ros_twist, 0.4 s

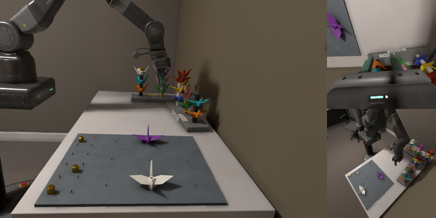R 679 -71 175, 21 2 -98, -9 100 1, 48. Base. Camera 598 -1026 381, 9 95 -31, 99 -7 7

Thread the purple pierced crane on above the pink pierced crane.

twist: {linear: {x: -0.086, y: -0.217, z: -0.070}, angular: {x: 0.00, y: 0.00, z: -0.08}}
gripper: {position: 0.048}
cmd_vel: {linear: {x: 0.000, y: 0.000}, angular: {z: 0.000}}
